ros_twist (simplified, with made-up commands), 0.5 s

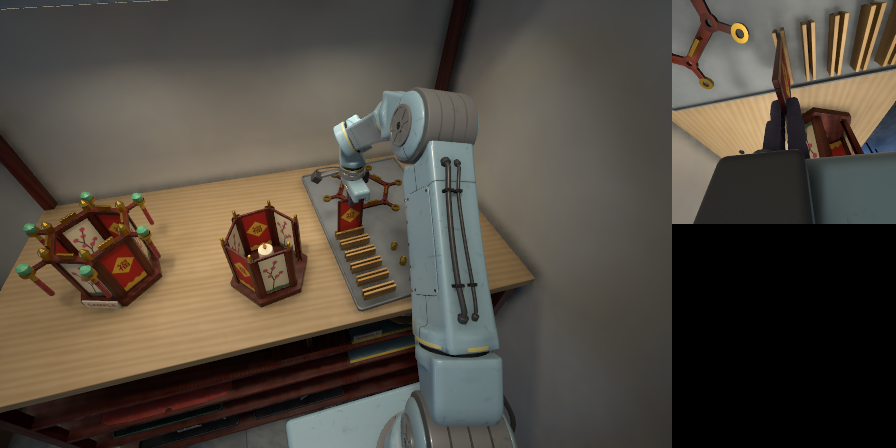R 656 -46 152, 0 0 -100, -100 -7 0, 4. Base. Camera 18 164 747, 67 -18 -72, -25 -97 0

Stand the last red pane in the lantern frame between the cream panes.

twist: {linear: {x: -0.014, y: 0.022, z: 0.153}, angular: {x: 0.00, y: -0.01, z: 0.24}}
gripper: {position: 0.000}
cmd_vel: {linear: {x: 0.000, y: 0.000}, angular: {z: 0.000}}
